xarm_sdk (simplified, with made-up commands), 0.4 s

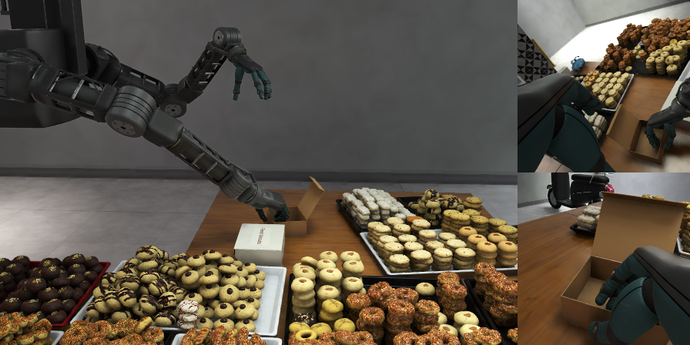R 671 25 799, -4 50 -87, 96 26 11, 21, tips 15 28 124, 21 65 126, 4 64 125, -13 65 122. L 589 172 1152, 3 -17 -99, -82 55 -12, 96, tips 15 12 123, 21 -106 124, 4 -106 125, -13 -107 122. Base. Camera 808 -1523 1377, -11 96 -27, 99 11 -1
right.set_servo_cartesian([670.5, 25.1, 798.5, 172.9, -29.0, 108.6])
right.set_gripper_position(189)
right.move_thumb(14.8, 28.2, 124.1)
right.move_index(20.5, 64.8, 126.0)
right.move_middle(3.8, 64.4, 124.8)
right.move_ring(-12.6, 65.3, 121.9)
left.set_servo_cartesian([588.7, 172.2, 1151.5, -173.2, -6.9, -124.8])
left.set_gripper_position(850)
left.move_thumb(15.0, 12.0, 123.1)
left.move_index(21.1, -105.6, 124.2)
left.move_middle(4.0, -106.2, 125.3)
left.move_ring(-12.6, -106.9, 121.5)
base.move(0.0, 0.0, 0.0)

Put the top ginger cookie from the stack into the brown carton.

right.set_servo_cartesian([673.1, 13.2, 865.5, 173.3, -29.2, 104.4])
right.set_gripper_position(183)
right.move_thumb(14.8, 28.9, 124.1)
right.move_index(20.5, 64.7, 126.0)
right.move_middle(3.8, 64.0, 124.8)
right.move_ring(-12.6, 65.9, 122.1)
left.set_servo_cartesian([588.8, 172.0, 1151.6, -173.2, -6.9, -124.8])
base.move(-0.1, 0.0, 0.0)
